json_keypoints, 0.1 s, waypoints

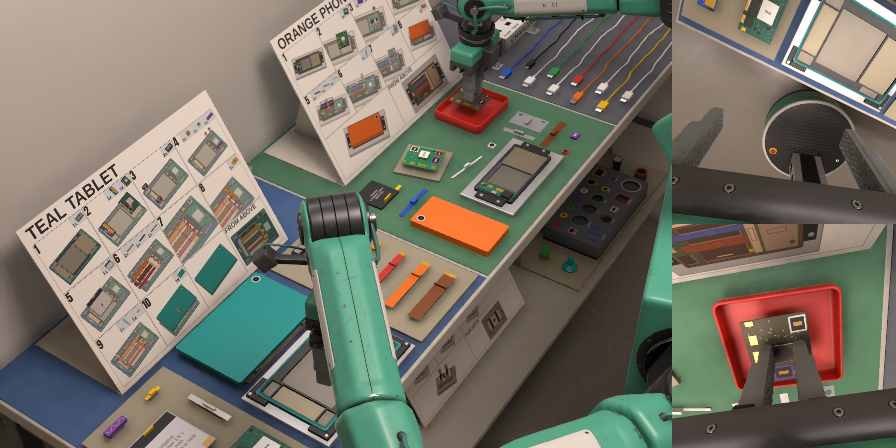R 548 -609 50, 1 0 -100, -26 -97 0, 19. L 511 246 227, 0 0 -100, 0 -100 0, 110. Base. Camera 137 1173 1318, 28 -70 -66, -94 -34 -4
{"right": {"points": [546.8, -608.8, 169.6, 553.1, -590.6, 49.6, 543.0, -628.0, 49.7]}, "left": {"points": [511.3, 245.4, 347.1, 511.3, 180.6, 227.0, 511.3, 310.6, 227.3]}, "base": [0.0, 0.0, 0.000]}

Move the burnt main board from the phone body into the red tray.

{"right": {"points": [545.1, -609.9, 163.6, 548.7, -600.3, 43.7, 543.6, -619.6, 43.6]}, "left": {"points": [511.4, 246.0, 346.8, 511.5, 181.2, 226.7, 511.4, 311.2, 226.9]}, "base": [0.0, 0.2, 0.000]}
